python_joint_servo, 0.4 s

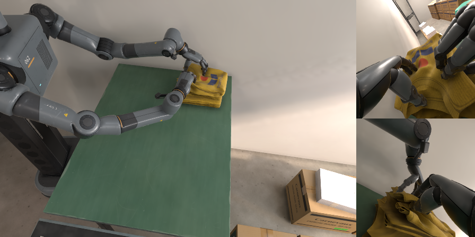R joints 54 19 -54 44 -19 33 70, 732 82 103, 35 66 -66, 30 59 75, 2, tips 17 34 124, 24 53 126, 6 53 125, -13 49 122. L joints 49 13 -13 64 12 -69 20, 772 165 84, 7 -2 -100, -100 3 -7, 78, tips 16 0 124, 28 -93 125, 6 -95 125, -16 -89 121. Torso joints 556. Base. Camera 635 -767 858, 4 63 -78, 100 -4 2
right.servo_j([0.951, 0.334, -0.938, 0.772, -0.335, 0.576, 1.226])
right.gripper.move(0.002)
right.move_thumb(0.017, 0.034, 0.124)
right.move_index(0.024, 0.053, 0.126)
right.move_middle(0.006, 0.053, 0.125)
right.move_ring(-0.013, 0.049, 0.122)
left.servo_j([0.864, 0.219, -0.235, 1.118, 0.215, -1.201, 0.358])
left.gripper.move(0.078)
left.move_thumb(0.016, 0.000, 0.124)
left.move_index(0.028, -0.093, 0.125)
left.move_middle(0.006, -0.095, 0.125)
left.move_ring(-0.016, -0.089, 0.121)
torso.move(0.556)
base.move(0.000, 0.000, 0.000)

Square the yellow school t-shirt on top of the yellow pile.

right.servo_j([0.951, 0.336, -0.938, 0.771, -0.335, 0.579, 1.227])
right.gripper.move(0.000)
right.move_thumb(0.018, 0.050, 0.120)
right.move_index(0.023, 0.042, 0.122)
right.move_middle(0.006, 0.049, 0.123)
right.move_ring(-0.013, 0.048, 0.121)
left.servo_j([0.870, 0.218, -0.236, 1.103, 0.219, -1.204, 0.356])
left.gripper.move(0.080)
left.move_thumb(0.016, 0.002, 0.124)
left.move_index(0.028, -0.095, 0.125)
left.move_ring(-0.016, -0.092, 0.121)
